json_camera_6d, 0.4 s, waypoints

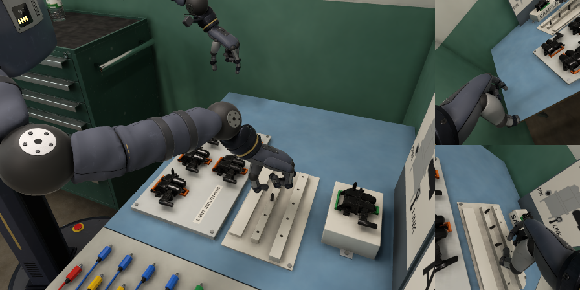R 124 103 724, 9 89 45, 97 -18 17, 9, tips 18 30 106, 18 64 108, 6 44 74, -10 40 66, -22 39 59. L 29 -259 1093, 3 81 58, -91 -22 34, 45, tips 15 -6 124, 15 -87 125, 6 -44 74, -10 -40 66, -22 -39 60. Base. Camera 552, -2 -81 -59
{"right": {"position": [0.124, 0.103, 0.724], "rotation": [-0.227, -0.418, 0.879, 0.970, -0.180, 0.165], "gripper": 0.009, "thumb": [0.018, 0.030, 0.106], "index": [0.018, 0.064, 0.108], "middle": [0.006, 0.044, 0.074], "ring": [-0.010, 0.040, 0.066], "little": [-0.022, 0.039, 0.059]}, "left": {"position": [0.029, -0.259, 1.093], "rotation": [-0.407, 0.541, -0.736, -0.913, -0.219, 0.344], "gripper": 0.045, "thumb": [0.015, -0.006, 0.124], "index": [0.015, -0.087, 0.125], "middle": [0.006, -0.044, 0.074], "ring": [-0.010, -0.040, 0.066], "little": [-0.022, -0.039, 0.060]}, "base": [0.000, 0.000, 0.000]}

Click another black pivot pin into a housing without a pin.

{"right": {"position": [0.129, 0.126, 0.744], "rotation": [-0.226, -0.417, 0.880, 0.970, -0.181, 0.163], "gripper": 0.008, "thumb": [0.018, 0.030, 0.106], "index": [0.018, 0.064, 0.108], "middle": [0.006, 0.044, 0.074], "ring": [-0.010, 0.040, 0.066], "little": [-0.021, 0.039, 0.059]}, "left": {"position": [0.029, -0.259, 1.093], "rotation": [-0.407, 0.541, -0.736, -0.913, -0.219, 0.345], "gripper": 0.045, "thumb": [0.015, -0.006, 0.124], "index": [0.015, -0.087, 0.126], "middle": [0.006, -0.044, 0.074], "ring": [-0.010, -0.041, 0.065], "little": [-0.021, -0.039, 0.060]}, "base": [0.000, 0.000, 0.000]}
